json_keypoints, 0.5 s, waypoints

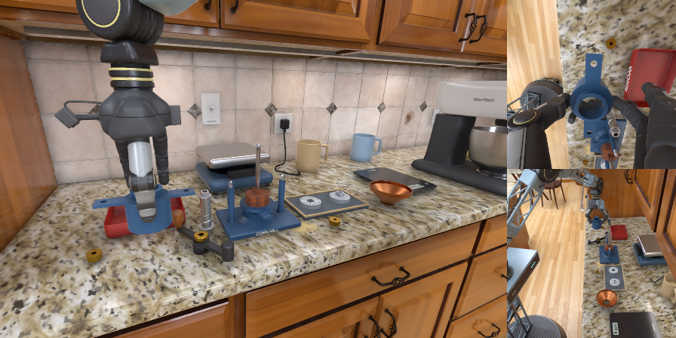R 441 669 1051, 0 0 -100, 98 22 0, 67, tips 0 -47 175, 30 95 176, 0 44 178, -30 95 176. Camera 24 553 1234, 94 -15 -31, -16 -99 2
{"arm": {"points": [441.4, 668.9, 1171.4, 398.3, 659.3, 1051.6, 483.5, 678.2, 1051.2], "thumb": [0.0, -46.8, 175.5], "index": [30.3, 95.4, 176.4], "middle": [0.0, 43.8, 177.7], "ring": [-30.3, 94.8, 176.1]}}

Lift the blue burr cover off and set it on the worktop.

{"arm": {"points": [422.2, 700.5, 1101.6, 386.7, 693.3, 981.7, 457.3, 709.1, 981.6], "thumb": [0.0, -24.8, 171.5], "index": [30.3, 95.9, 176.2], "middle": [0.0, 9.3, 168.7], "ring": [-30.3, 94.9, 176.0]}}
